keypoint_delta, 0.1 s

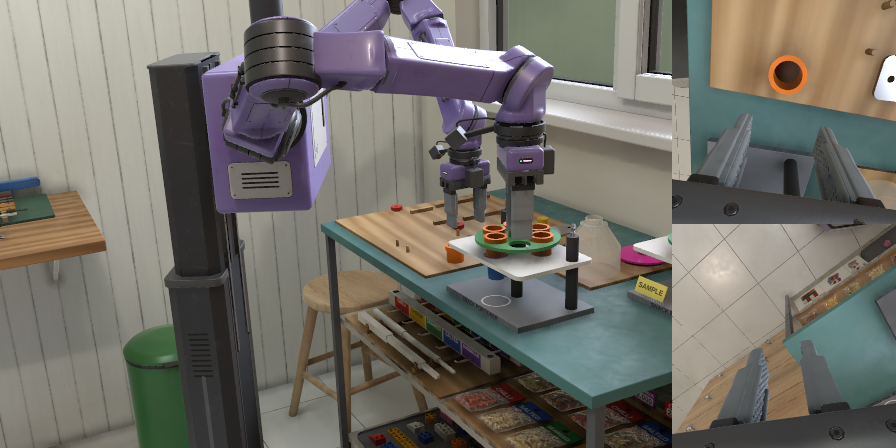R 239 368 1113, 0 100 0, 3 0 100, 32. L 242 519 1646, 0 100 0, 91 0 41, 57. Base. Camera 634, -2 30 95, 100 7 0

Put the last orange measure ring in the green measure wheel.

R500500500 L483537531501500500501501500
